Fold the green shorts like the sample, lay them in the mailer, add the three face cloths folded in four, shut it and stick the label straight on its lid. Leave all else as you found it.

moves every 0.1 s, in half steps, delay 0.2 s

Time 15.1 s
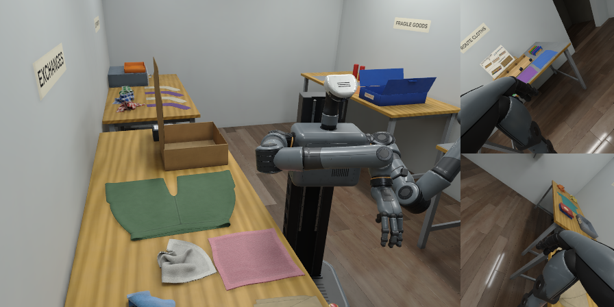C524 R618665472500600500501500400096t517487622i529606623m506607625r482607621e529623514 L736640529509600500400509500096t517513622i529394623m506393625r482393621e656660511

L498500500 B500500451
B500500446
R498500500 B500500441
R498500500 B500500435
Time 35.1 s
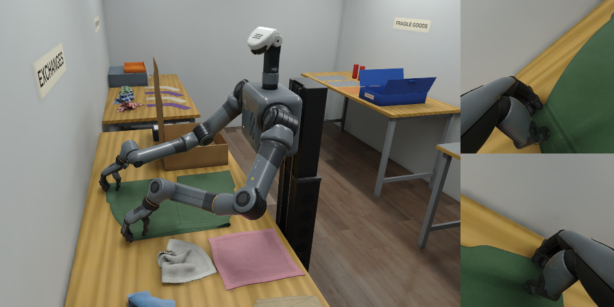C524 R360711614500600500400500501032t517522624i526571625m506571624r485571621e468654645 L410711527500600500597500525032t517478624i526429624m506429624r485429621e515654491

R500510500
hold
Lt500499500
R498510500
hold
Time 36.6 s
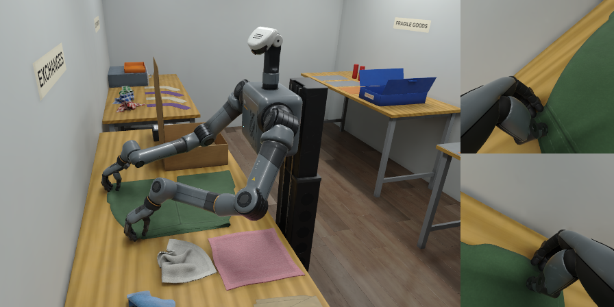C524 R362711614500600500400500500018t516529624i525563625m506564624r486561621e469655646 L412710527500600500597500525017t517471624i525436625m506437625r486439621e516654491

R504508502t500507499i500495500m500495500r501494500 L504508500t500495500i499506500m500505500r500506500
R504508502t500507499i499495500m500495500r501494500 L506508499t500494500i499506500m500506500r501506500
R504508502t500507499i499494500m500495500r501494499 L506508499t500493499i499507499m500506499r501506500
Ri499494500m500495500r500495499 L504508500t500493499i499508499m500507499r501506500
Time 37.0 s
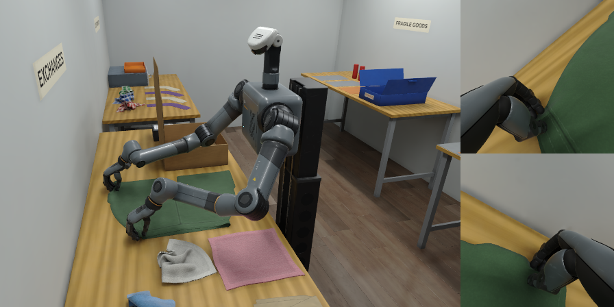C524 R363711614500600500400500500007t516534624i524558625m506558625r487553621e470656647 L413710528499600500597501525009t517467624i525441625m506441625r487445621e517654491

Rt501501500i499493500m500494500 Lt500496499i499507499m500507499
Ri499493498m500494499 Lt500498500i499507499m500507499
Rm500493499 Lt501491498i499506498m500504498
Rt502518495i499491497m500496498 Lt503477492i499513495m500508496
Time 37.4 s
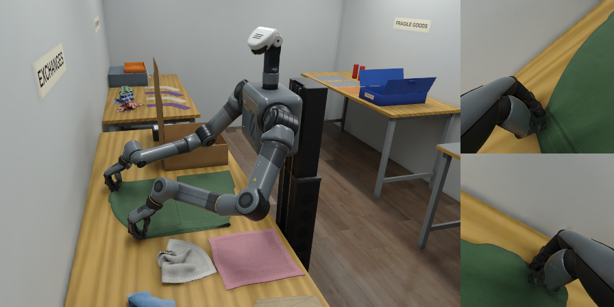C524 R363711613500600500400500500002t516535624i524553626m506553625r487548620e470656647 L413710528499600500597501525002t516465624i524446626m506446626r487452621e517654490

Rt504531488i499485494m500493496 Lt505465484i498520490m500511493
Rt506541481i498479490m500490494 Lt506462481i498523489m500513493
Rm500489493
Rm500488493
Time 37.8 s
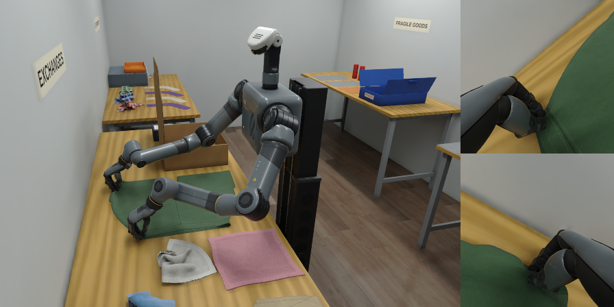C524 R363711613500600500400500500000t516535625i524551625m506552626r487548620e470656647 L413710528499600500597501525000t516463624i524447626m506447626r487452621e517654490

Ri498478489
hold
hold
R506492501 L504496498
R512474499 L508486497
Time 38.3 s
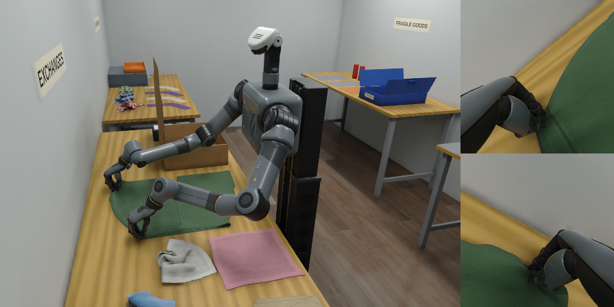C524 R363711613500600500400500500000t516536624i524551625m506553625r487548620e470657647 L413710528499600500597501525000t516462624i524446626m506446626r487452621e517654490

R516462497e510504521 L508476499
R518458496 L510470499
R518458498 L510470501
R518460496 L510472499
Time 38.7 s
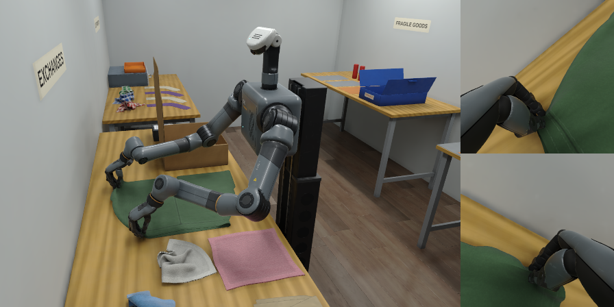C524 R366704613500600500400500501000t516536624i524551625m506553626r487548620e472658651 L415706528500600500597500525000t516461624i524446626m506446626r487452621e519653489

R528454495 L512470497
R540446494 L518468494e510486481
R546442494 L520466496
R547440492 L520466496
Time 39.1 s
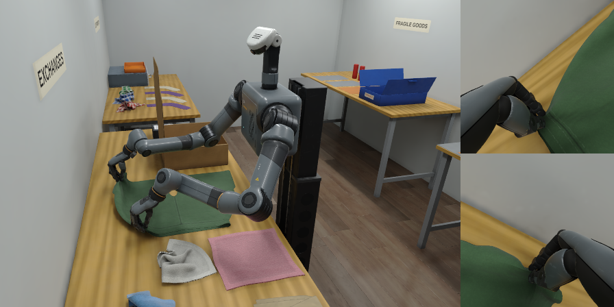C524 R372694612500600500400500500000t516536624i524551625m506553626r487548620e475660654 L418699527500600500597500525000t516461624i524446626m506446626r487452621e520651486

R547442492 L520468494
R545444492 L520470494
R545444492 L518468496
R541446492 L518470496
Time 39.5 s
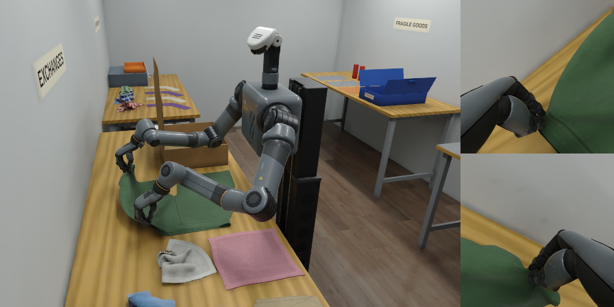C524 R383681610500600500400500501000t516536624i524551625m506553626r487548620e479662656 L422692526500600500597500525000t516460623i524446626m506447626r487452621e523649483

R526466496 L510480497
R508488499
L500500500
hold
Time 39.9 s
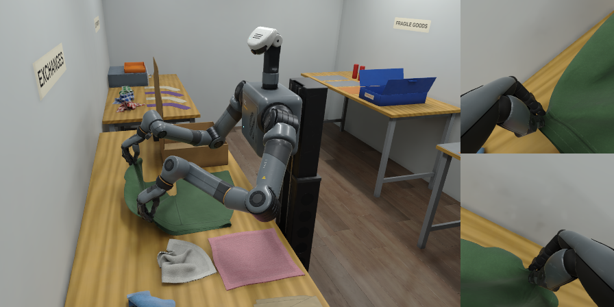C524 R389673609500600500400500500000t516536624i524551625m506553626r487548620e480662656 L425688525500600500597500525000t516460623i524446626m506447626r487452621e525648481

hold
hold
L500500500
hold
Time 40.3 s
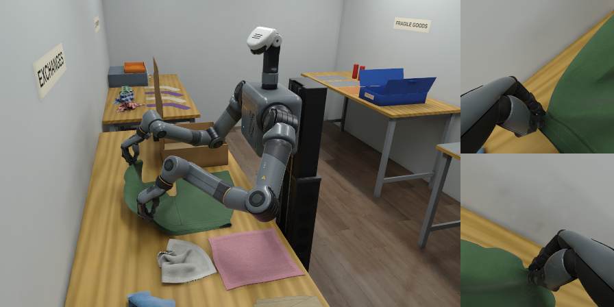C524 R388674609500600500400500500000t516536624i524551625m506553626r487548620e480662656 L425688525500600500597500525000t516460623i524446626m506447626r487452621e525648481

hold
hold
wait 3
B497500500
B489500500
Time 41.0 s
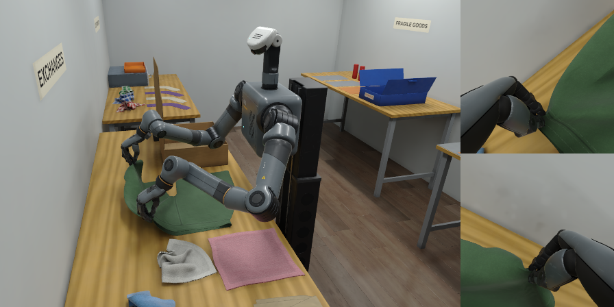C524 R388674609500600500400500500000t516536624i524551625m506553626r487548620e480662656 L425688525500600500597500525000t516460623i524446626m506447626r487452621e525648481

Lt506467483 B477500500
B464500501
R510492503498500502500 Li498524489 B453500501
B445500501
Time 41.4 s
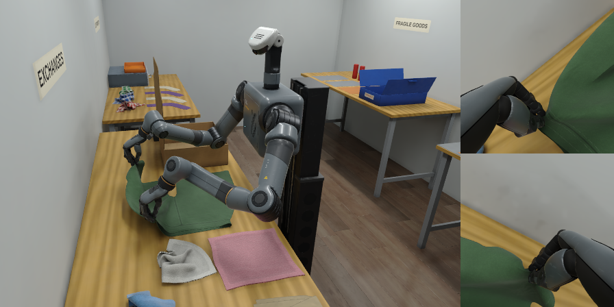C524 R394674610501600501400501500000t516536624i524551625m506553626r487548620e489662658 L430689527501600500597500525000t516459623i524446626m506446626r487452621e534648483

B440500501
Lm500514493 B438500501
B440500501
B445500501
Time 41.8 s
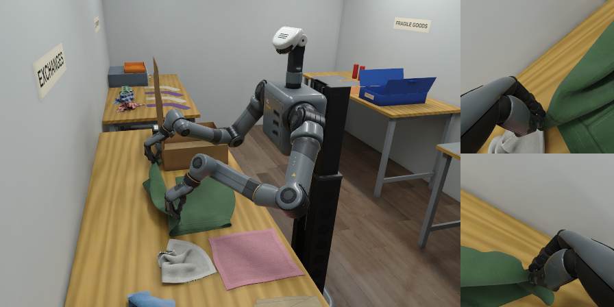C524 R419674615500600500400500500000t516536624i524551625m506553626r487548620e514662663 L456688532500600500597500526000t516459623i524446626m506446626r487452621e559648489

Li498524489 B451500501
B461500501
B472500500
Lt506466483 B485500500
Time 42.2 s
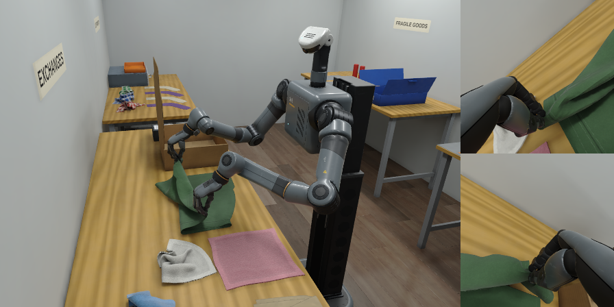C524 R443673620499600500400499500000t516536624i524551625m506553626r487548620e535662668 L479688537500600500597500526000t516459623i524446626m506447626r487452621e581648493

hold
hold
Li498525488
hold
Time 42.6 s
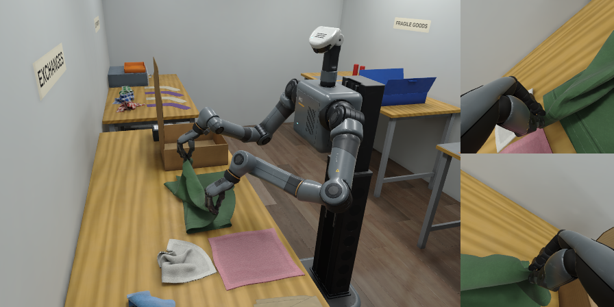C524 R448673621500600500400500500000t516536624i524551625m506553626r487548620e539662669 L485688538500600500597500526000t516459623i524446626m506447626r487452621e585648494

Lt506466482
hold
hold
hold
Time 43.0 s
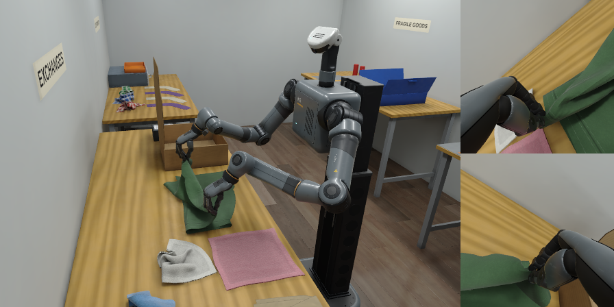C524 R448673621500600500400500500000t516536624i524551625m506553626r487548620e539662669 L484688538500600500597500526000t516459623i524446626m506446626r487452621e584648494

hold
hold
hold
hold
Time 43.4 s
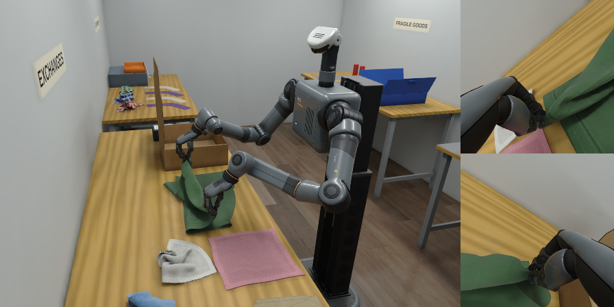C524 R447674621500600500400500500000t516536624i524551625m506553626r487548620e539662669 L484688538500600500597500526000t516459623i524446626m506446626r487452621e584648494

hold
R524510516501500506500 L504506504498500504500
R549520534499500512500 L511512509497500510500
R562524540499500512500 L515514513497500512500
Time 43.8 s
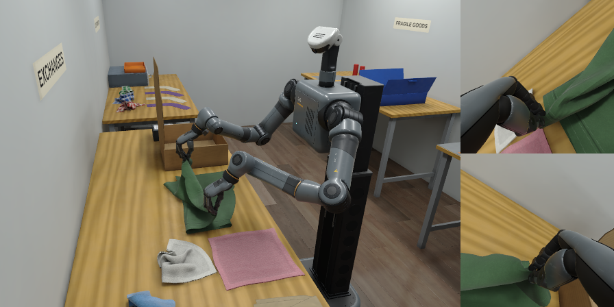C524 R448674621499600500400499500000t516536624i524551625m506553626r487548620e542664670 L484688538499600500597501526000t516459623i524446626m506446626r487452621e585648494

R562522540499502512500 L513514515497500512500
R558526539499502514500 L511516513497502512500
R556526537501500514500 L511518511497502512500
R556526539501500512500 L511518511497500510500
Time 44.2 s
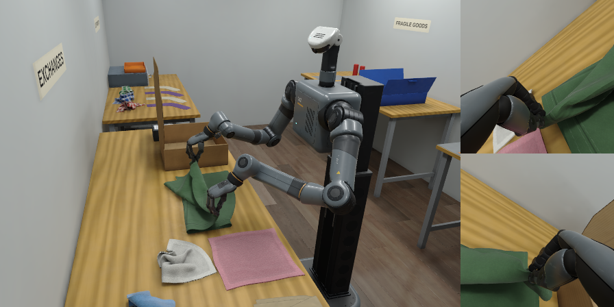C524 R461679630489599500401489501000t516536624i524551625m506553626r487548620e560669680 L486691541490600497596510526000t516459623i524446626m506446626r487452621e590651495

R556526537499500512500 L511516511497500510500
R549528532499500512500 L511514511497500512500
R540532522499498512500 L513518511495500513500
R534534517499496514500e568484524 L513518509495500514500
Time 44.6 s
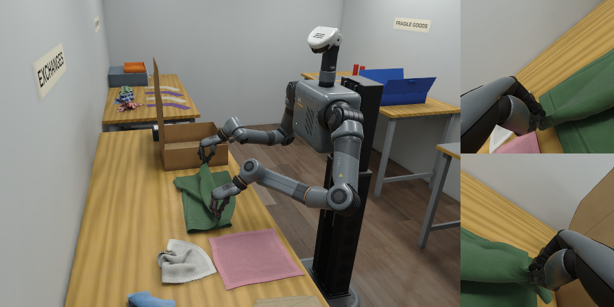C524 R473685638479598500402479500000t516536624i524551625m506553626r487548620e580669687 L488695543482598495595519525000t516459623i524447626m506446626r487452621e595654497

R534534517499496514500e568482520 L511516509497500514500
R536532517499498514500e567484510 L513518509497500514500i498524489
R536532519499498514500e569484504 L513518509495500514500
R536534519499496512500e568482496 L513516509495500514500
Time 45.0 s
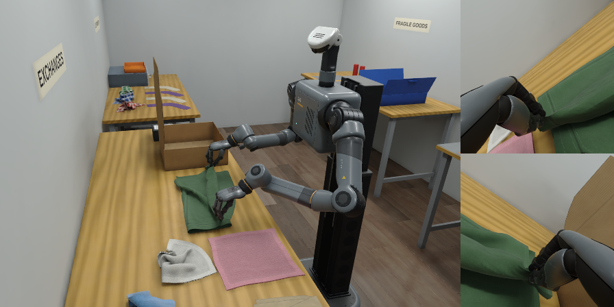C524 R480692642469595499405469498000t516536624i524552625m506553626r487548620e595665691 L491698545472596493592529524000t516459623i524447626m506446626r487452621e600656499

R536532517499496512500e567482488 L511516509497500514500
R536532517499496514500e566482478 L511518509497500514500
R534534517499496514500e567486466 L513518509495500514500
R534534519499498514500e567488448 L513518509495500514500
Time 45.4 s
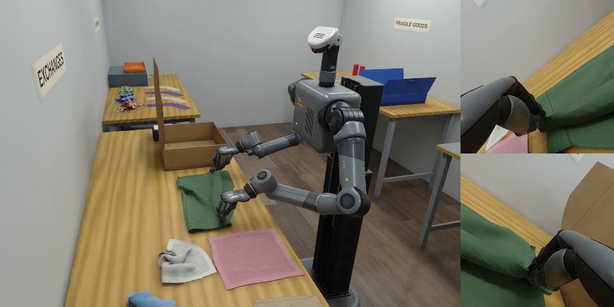C524 R488699645459591497409459495000t516536624i524552625m506553626r487548620e610661689 L493702547461592490589540523000t516459623i524447626m506447626r487452621e605658501

R534530517499498512500 L511518509497500512500
R521520510501498508500 L507510505499502508500
R506508503
hold
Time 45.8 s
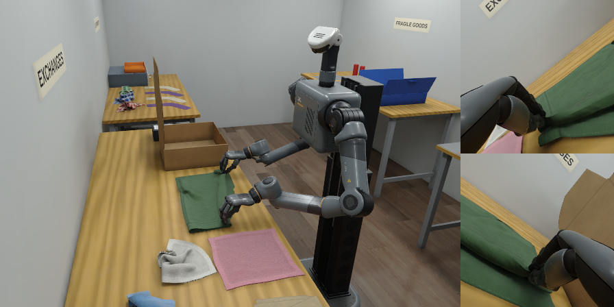C524 R495705649451587496413451494000t516537624i524552625m506553626r487548620e623659677 L495706549452587488584549522000t515459623i524448626m506446626r487452621e608660503

hold
hold
hold
L500500500
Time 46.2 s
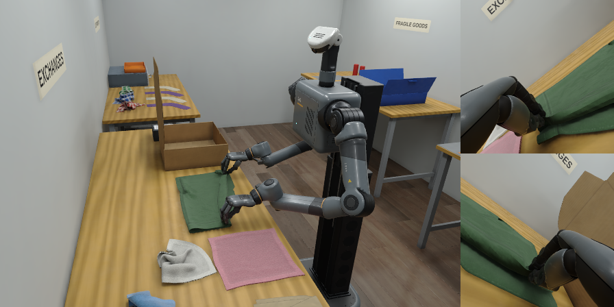C524 R495706649450587496414450493000t516537624i524552625m506553626r487548620e623659676 L495706549452587488584550521000t515459623i524448626m506446626r487452621e608660503

Ri498477489m500487493 Lt506467483
Rt503526488i499486494m500494496r500506501 Lt504478490i499514494m500507495r500494500
Rt501505496i500504499m500507498r499511501 Lt502500498i500496499m500492499r499487500
Rt500489499i501515500m500514499r498520501 Lt501516500i501485500m500485499r498479500
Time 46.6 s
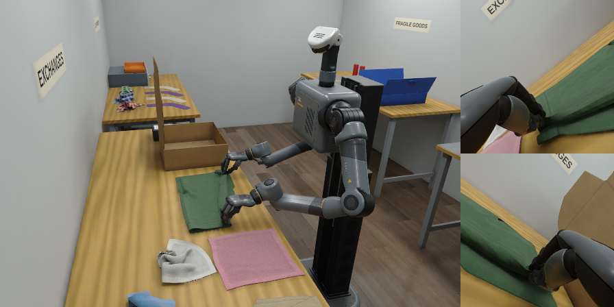C524 R495706649450587496414450493000t516537624i524552625m506553626r487549621e623659676 L495706549452587488584550521000t515459623i524447626m506446626r487451621e608660503

R502500500t500485500i502517500m500513499 Lt502519501i502483499m500487499
Rt500484501i502516499m500511500r499511499 Lt501518501i501485499m500490499
Rt500493500i501507499 Lt500507500i501494499m500496499
Ri500501500m500502501 Lt500501500i500499500
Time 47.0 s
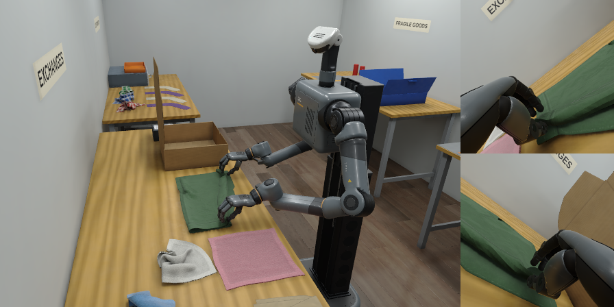C524 R495706649450587496414450493027t517525623i526569625m506568624r486568621e623659676 L495706549452587488584550522028t517476623i526431625m506431625r485431621e608660503

Rt500501500r500501500
L502500500
R500498500
R502498502 L502498502
L502498502
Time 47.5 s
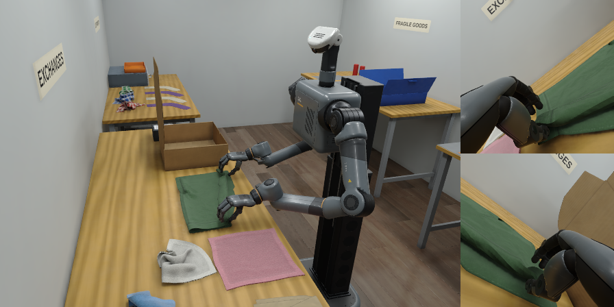C524 R495706649450587496414450493030t517524623i526570625m506570625r485570621e623659676 L496706549452587488584550522030t517477623i526430625m506430624r485430621e608660503

R502500500
R502500500 L502500500
R506500501500500498500 L506500501
R512500503 L512500503500500498500
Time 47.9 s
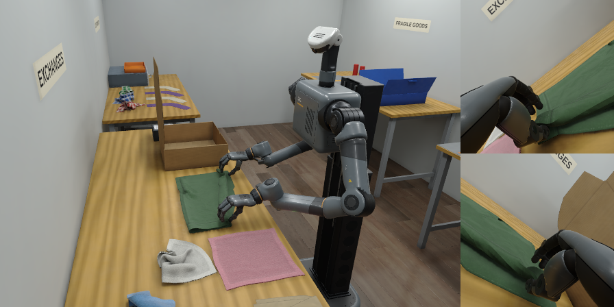C524 R496706649450587496414450493030t517524623i526570625m506570625r485570621e624659676 L496706549452587488584550522030t517477623i526430625m506430624r485430621e608660503

R514500503500498498500 L514500505
R514500503500500498500 L514502505500500498500
R514502503500500498500 L514502503502500498500
R514502503500500498500 L512500503502500498500
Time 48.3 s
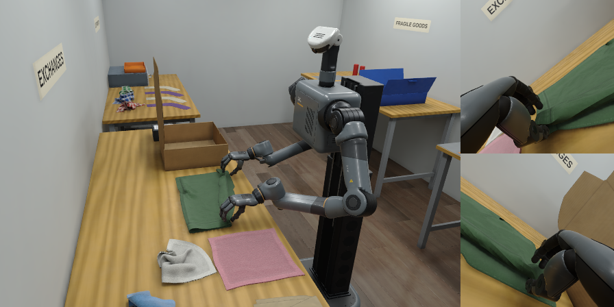C524 R499706650452587496413451493030t517524623i526570625m506570625r485570621e626657677 L499706550453587488585549522030t517477623i526430625m506430624r485430621e610660503

R512500503500500498500 L513500505500500498500
R512500503500500498500 L513502505500500496500
hold
L502500500
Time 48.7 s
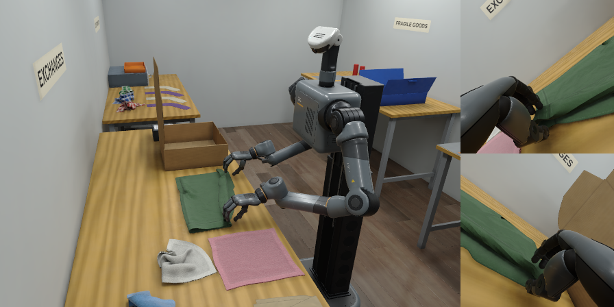C524 R502706650453588496412453493030t517524623i526570625m506570625r485570621e628655677 L502706551455588488586547522030t517477623i526430625m506430624r485430621e612659503

hold
hold
R493488495502498496500t500497501i500503500m500503500r500503500 L499490506502498496500t500503500i500497500m500497500r500496500
R491478491501494490500t500492501i501508500m500509500r499508500 L495478514503496492500t500509500i501492500m500491500r499491500
R491476491501494486500t500487500i501513500m500514500r499513500 L492474519503496488500t500514500i501487500m500487500r499488500e478506504
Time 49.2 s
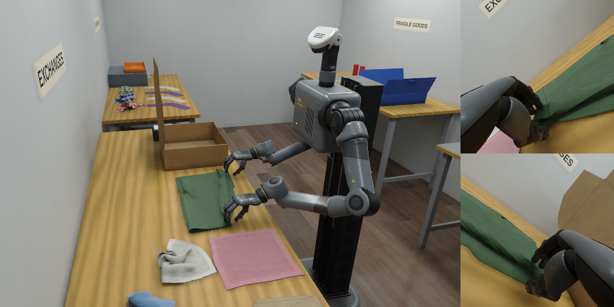C524 R502705650454589496412454492031t517523623i526571625m506570625r485571621e626655681 L502705551456589488586545523031t517477623i526429625m506429624r485429621e612659503

R489478489503494486500t500483500i502516500m500516500r499515500 L492476519503498488500t500517500i502484500m500484500r499484500
R489476487503494488500t500482500i502517500m500517500r498517500e444490563 L494478517503498488500t500517500i502483500m500483500r499484500
R491478485501494488500t500483500i502516500m500516500r498517500e445490555 L494478517503496488500t500516500i501484500m500484500r499484499
R490486483503492486500r499511500e440494546 L490484525505496486500t500511500r499489499
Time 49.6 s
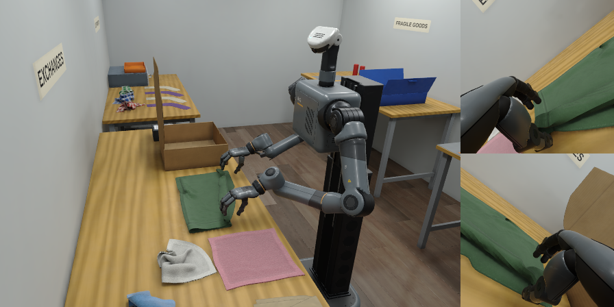C524 R499700647463593495408463488068t517505624i527589625m506589625r484589621e615652698 L501700555465593490589537526069t517496624i527410625m506410625r484411622e607661505

R487496485504492482500 L489496535506496483500
R485502485504492482500 L488502539506494481500r500498500
R484502483504492482500 L485502538506494481500
R486500483506492481500 L487502537506496481500
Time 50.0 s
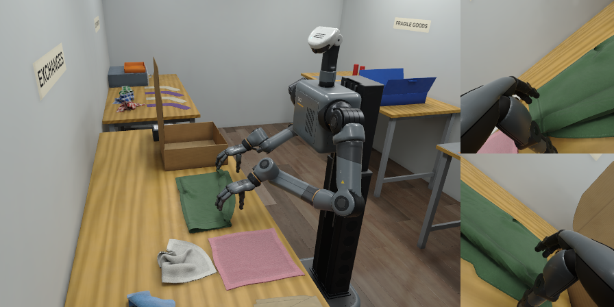C524 R497699644476597496405475482089t516494624i528599625m506599625r483600621e601652707 L499699562477597493592524530090t517507624i528400625m506400624r483400621e600665511

R488500483506490481500 L489500537506496481500
R486500483504490480500 L487502537506496481500
R486502483504492480500 L488502539508496483500
R486502483506492481500 L487502537506496483500e459504536
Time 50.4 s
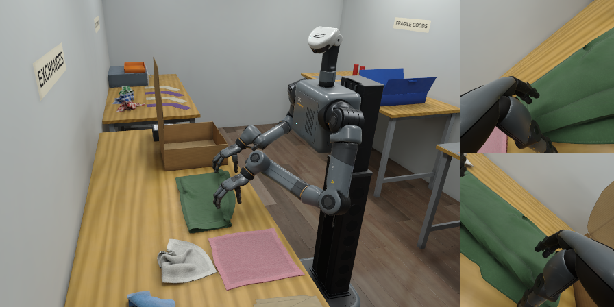C524 R495699640491600498404491474089t517494624i528599625m506600625r483600621e586651711 L497699571491600497594509534090t517507624i528400625m506400624r483400621e591669520

R486500483506492481500 L487502537506494481500e457502536
R484500483504492482500 L487502537506494481500
R486504483504492484500 L489502535506496483500
R493510489503494490500 L494510523505498489500
